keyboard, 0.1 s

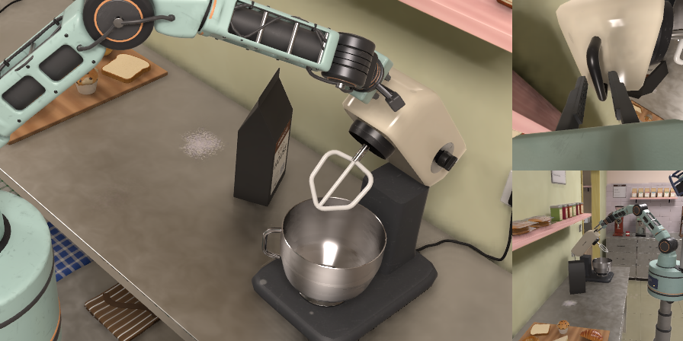R 296 821 1294, 42 62 66, -47 77 -43, 29. Camera 1360, 4 63 78, 100 -7 0

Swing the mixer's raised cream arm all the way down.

> s4 x29
